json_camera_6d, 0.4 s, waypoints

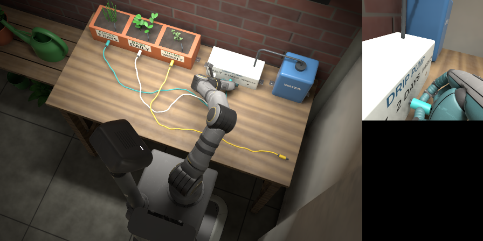R 220 -171 1892, 22 -22 95, 94 32 -14, 3, tips 14 28 90, 15 49 93, 6 38 52. Base. Camera 2570, -1 -38 -93
{"arm": {"position": [0.220, -0.171, 1.892], "rotation": [0.274, -0.922, -0.272, 0.937, 0.320, -0.141], "gripper": 0.003, "thumb": [0.014, 0.028, 0.090], "index": [0.015, 0.049, 0.093], "middle": [0.006, 0.038, 0.052]}, "base": [0.000, 0.000, 0.000]}

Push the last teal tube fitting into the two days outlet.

{"arm": {"position": [0.222, -0.180, 1.895], "rotation": [0.269, -0.923, -0.274, 0.939, 0.315, -0.138], "gripper": 0.000, "thumb": [0.016, 0.042, 0.083], "index": [0.019, 0.033, 0.083], "middle": [0.006, 0.038, 0.052]}, "base": [0.000, 0.000, 0.000]}
